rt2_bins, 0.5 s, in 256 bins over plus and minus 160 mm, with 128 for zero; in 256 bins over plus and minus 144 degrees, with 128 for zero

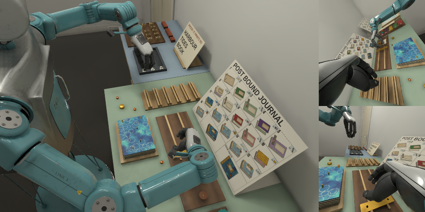R 551 -209 85, -34 46 -82, 62 76 17, 32, tips 15 23 125, 21 70 126, 4 70 125. L 493 111 208, 0 0 -100, -56 83 0, 5, tips 15 -37 124, 21 -57 126, 4 -57 125. Base. Camera 368 -622 781, 17 65 -74, 97 -25 1

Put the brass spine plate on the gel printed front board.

0 150 109 111 108 112 157 169 128 128 128 128 128 128 128 128 128 128 128 128 128 128 128 244 128 128 128 128 128 128 128 128 128 128 128 128
